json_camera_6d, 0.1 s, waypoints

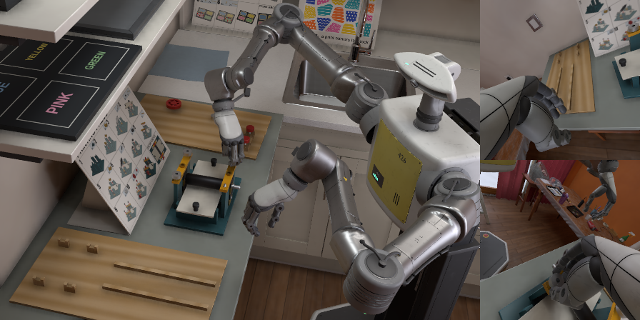R -22 -6 1824, -5 79 61, 30 60 -74, 18, tips 16 33 134, 25 68 135, 6 66 134, -11 45 62. L 58 163 1543, -6 79 61, 95 -13 27, 30, tips 15 -28 134, 25 -74 135, 7 -73 135, -11 -74 131. Base. Camera 1235, 6 -80 -60
{"right": {"position": [-0.022, -0.006, 1.824], "rotation": [0.952, -0.145, 0.270, 0.302, 0.597, -0.743], "gripper": 0.018, "thumb": [0.016, 0.033, 0.134], "index": [0.025, 0.068, 0.135], "middle": [0.006, 0.066, 0.134], "ring": [-0.011, 0.045, 0.062]}, "left": {"position": [0.058, 0.163, 1.543], "rotation": [-0.294, -0.594, 0.749, 0.954, -0.133, 0.269], "gripper": 0.030, "thumb": [0.015, -0.028, 0.134], "index": [0.025, -0.074, 0.135], "middle": [0.007, -0.073, 0.135], "ring": [-0.011, -0.074, 0.131]}, "base": [0.000, 0.000, 0.000]}

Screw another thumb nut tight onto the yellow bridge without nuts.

{"right": {"position": [-0.019, -0.006, 1.824], "rotation": [0.994, 0.102, -0.048, -0.100, 0.598, -0.796], "gripper": 0.004, "thumb": [0.016, 0.050, 0.129], "index": [0.024, 0.060, 0.132], "middle": [0.006, 0.061, 0.132], "ring": [-0.011, 0.046, 0.061]}, "left": {"position": [0.058, 0.163, 1.542], "rotation": [-0.294, -0.593, 0.749, 0.954, -0.133, 0.269], "gripper": 0.030, "thumb": [0.015, -0.028, 0.134], "index": [0.025, -0.074, 0.135], "middle": [0.007, -0.073, 0.135], "ring": [-0.011, -0.074, 0.131]}, "base": [0.000, 0.000, -0.001]}
